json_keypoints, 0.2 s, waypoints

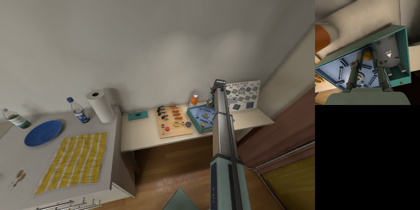R 857 427 96, 0 0 -100, 65 -76 0, 26. Base. Camera 10 230 789, 48 53 -70, 74 -67 0
{"arm": {"points": [856.9, 426.8, 216.2, 841.9, 444.2, 96.2, 871.6, 409.3, 96.2]}, "base": [0.0, 0.0, 0.000]}

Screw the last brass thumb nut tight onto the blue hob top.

{"arm": {"points": [857.5, 427.5, 215.7, 834.4, 447.4, 95.7, 880.5, 407.6, 95.7]}, "base": [-0.2, 0.1, 0.000]}
